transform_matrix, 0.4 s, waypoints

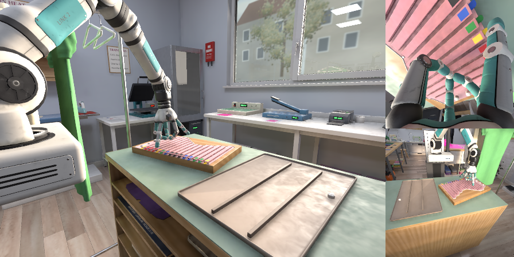R 573 250 65, 6 -5 -100, -21 98 -6, 13, tips 0 -14 132, 100 -32 140, 9 12 132, -9 12 133, -104 -34 137. Base. Camera 108 -492 299, 62 75 -21, 77 -64 -2
matrix: -0.977 -0.207 0.057 0.573 -0.210 0.976 -0.050 0.250 -0.046 -0.060 -0.997 0.065; gripper: 0.013; thumb: 0.000 -0.014 0.132; index: 0.100 -0.032 0.140; middle: 0.009 0.012 0.132; ring: -0.009 0.012 0.133; little: -0.104 -0.034 0.137
base: 0.000 0.000 0.000

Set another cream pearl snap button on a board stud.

matrix: -0.967 -0.248 0.066 0.529 -0.251 0.966 -0.055 0.328 -0.050 -0.070 -0.996 0.063; gripper: 0.000; thumb: 0.000 -0.013 0.131; middle: 0.007 0.010 0.131; ring: -0.007 0.011 0.131; little: -0.106 -0.034 0.136
